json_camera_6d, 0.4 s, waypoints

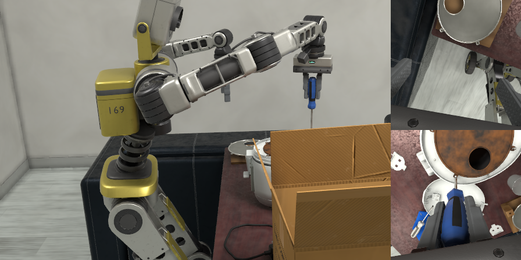R 356 -108 1718, 5 94 34, -95 -7 31, 24. L 112 -134 2094, 7 94 33, 6 33 -94, 110. Base. Camera 817, -7 -94 -33
{"right": {"position": [0.356, -0.108, 1.718], "rotation": [-0.314, 0.339, -0.887, -0.948, -0.066, 0.310], "gripper": 0.024}, "left": {"position": [0.112, -0.134, 2.094], "rotation": [0.996, -0.085, 0.033, 0.059, 0.328, -0.943], "gripper": 0.110}, "base": [0.000, 0.000, 0.000]}

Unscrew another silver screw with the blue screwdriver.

{"right": {"position": [0.357, -0.105, 1.723], "rotation": [0.607, 0.228, -0.761, -0.793, 0.234, -0.562], "gripper": 0.000}, "left": {"position": [0.113, -0.134, 2.094], "rotation": [0.996, -0.084, 0.033, 0.059, 0.328, -0.943], "gripper": 0.110}, "base": [0.000, 0.000, 0.000]}
